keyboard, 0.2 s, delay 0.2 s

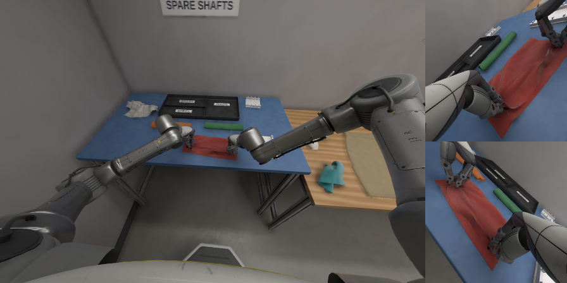R 102 607 459, -2 100 -6, -24 6 97, 0, tips 18 47 131, 26 52 135, 5 43 131, -12 51 131. L -127 607 517, 0 100 -6, -47 -5 -88, 0, tips 17 -42 135, 25 -55 136, 8 -54 135, -11 -52 132. Base. Head 5 48. Camera 629, 0 75 67, 100 0 0

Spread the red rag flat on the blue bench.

R> f1 i4 L> f1 s1 i3 l1
